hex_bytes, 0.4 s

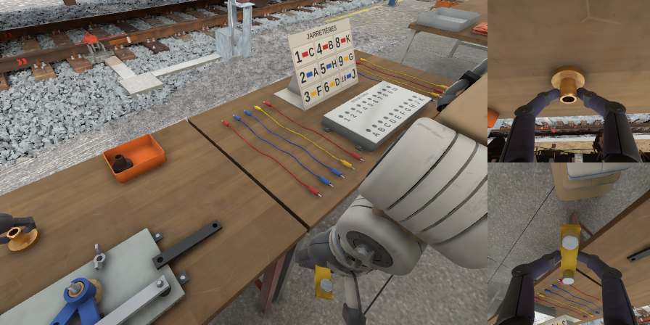R 141 419 160, 4 98 21, -99 0 17, 20, tips 0 -18 145, 0 18 146. L -546 514 268, -28 89 37, -79 0 -61, 24, tips 0 20 146, 0 -21 147. Base. Head 0 45. Camera 541, 0 71 71, 100 0 0

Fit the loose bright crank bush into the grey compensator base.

800800800800800800F5E8008008008008008007E67FE7D0800800800F2080073A7A48008F976E800800800800800
